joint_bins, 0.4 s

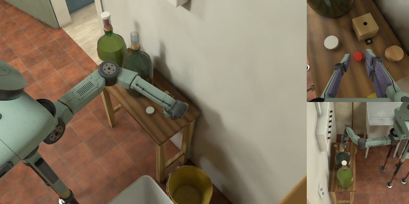R joints -4 92 105 87 -71 -99 43, 752 -237 54, 31 44 -84, 81 -58 0, 38. Torso joints 608. Base. Camera 36 -724 1365, 44 37 -82, 62 -78 -1

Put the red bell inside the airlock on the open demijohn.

108 120 107 121 104 143 130 81 130 128 128 128
